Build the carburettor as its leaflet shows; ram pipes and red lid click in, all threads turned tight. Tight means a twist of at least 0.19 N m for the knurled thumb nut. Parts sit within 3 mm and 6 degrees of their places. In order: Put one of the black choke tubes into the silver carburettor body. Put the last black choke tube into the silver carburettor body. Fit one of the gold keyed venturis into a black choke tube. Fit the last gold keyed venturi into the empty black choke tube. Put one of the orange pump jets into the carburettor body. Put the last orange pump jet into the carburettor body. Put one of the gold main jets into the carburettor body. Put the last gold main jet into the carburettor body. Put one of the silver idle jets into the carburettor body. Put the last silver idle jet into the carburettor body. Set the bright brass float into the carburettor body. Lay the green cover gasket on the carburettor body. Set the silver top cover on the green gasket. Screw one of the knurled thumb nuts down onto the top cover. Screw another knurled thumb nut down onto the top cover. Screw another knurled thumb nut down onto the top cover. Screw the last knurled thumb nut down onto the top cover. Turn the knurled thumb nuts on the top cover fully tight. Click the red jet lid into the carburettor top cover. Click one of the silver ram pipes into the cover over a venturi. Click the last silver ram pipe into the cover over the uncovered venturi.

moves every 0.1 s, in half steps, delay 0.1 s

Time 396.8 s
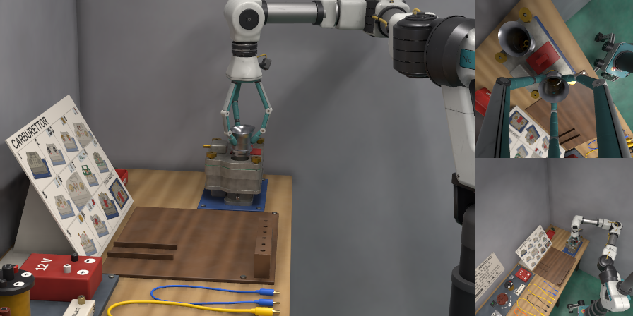C516 R506619707501600504531504405038t500476698i520513699m475515699e591545732

hold
R496498499
hold
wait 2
R501498498
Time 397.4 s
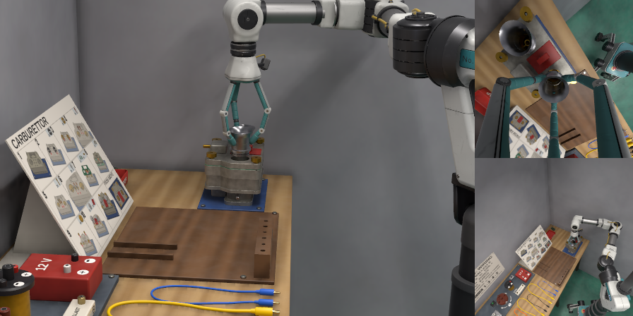C516 R505619708501600504531504405038t500476698i520513699m475515699e590545732

hold
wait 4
R502498501497500503500
R503502503492500504500
R503506503
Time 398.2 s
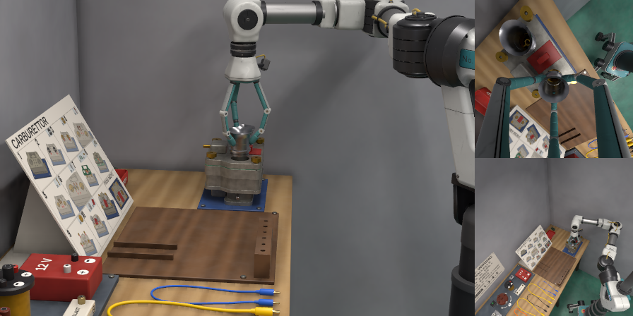C516 R505619708500600502531502405038t500476698i520513699m475515699e591546732

R504510501
R501514498e496512501
R501516496
R501512496t499529490i460478480m544473478
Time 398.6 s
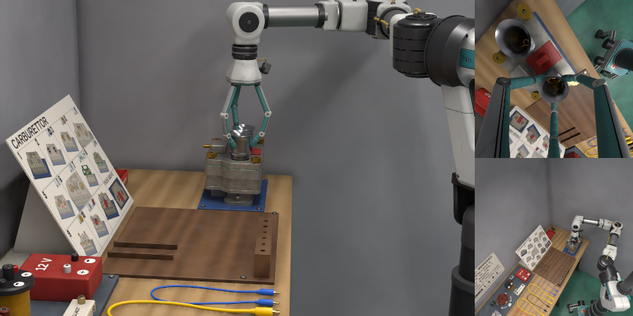C516 R505622708499600500531501405038t500476698i520513699m475515699e592547732

hold
hold
hold
R501504498t499532489i457476479m549470474
R501510498t499534488i455475477m551469472
